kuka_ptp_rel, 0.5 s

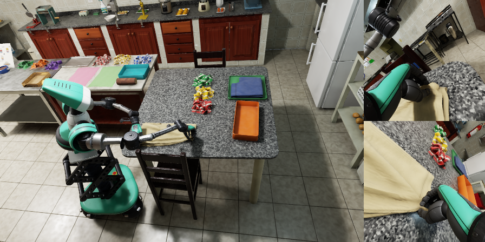R joints 95 35 -89 38 105 -54 -49, 729 -330 812, 5 -18 -98, 74 67 -9, 8, tips 16 34 124, 21 57 125, 4 58 125, -13 58 122, -28 60 109. L joints 67 21 -72 101 95 -53 -46, 372 -156 815, -9 -33 -94, 27 90 -34, 8, tips 15 -35 125, 21 -57 125, 4 -58 125, -13 -58 122, -27 -60 109. Torso joints 176. Base. Camera 273 -1462 2109, 26 69 -68, 88 -45 -13

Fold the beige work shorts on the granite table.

R: PTP_REL {A1 -0.03, A2 -0.05, A3 0.03, A4 -0.12, A5 0.02, A6 -0.01, A7 -0.09}
R: GRIP(20.1)
R: SET_thumb({thumb_x -2.2, thumb_y -1.5, thumb_z 0.2})
R: SET_index({index_x 0.0, index_y 8.4, index_z 0.3})
R: SET_middle({middle_x 0.0, middle_y 5.8, middle_z 0.4})
R: SET_ring({ring_x 0.0, ring_y 5.2, ring_z 0.0})
R: SET_little({little_x 0.4, little_y 5.8, little_z 0.0})
L: GRIP(18.4)
L: SET_thumb({thumb_x 0.3, thumb_y 1.4, thumb_z -0.5})
L: SET_index({index_x 0.5, index_y -5.4, index_z 0.3})
L: SET_middle({middle_x 0.0, middle_y -4.4, middle_z 0.0})
L: SET_ring({ring_x 0.0, ring_y -5.0, ring_z 0.0})
L: SET_little({little_x 0.1, little_y -5.3, little_z 0.0})
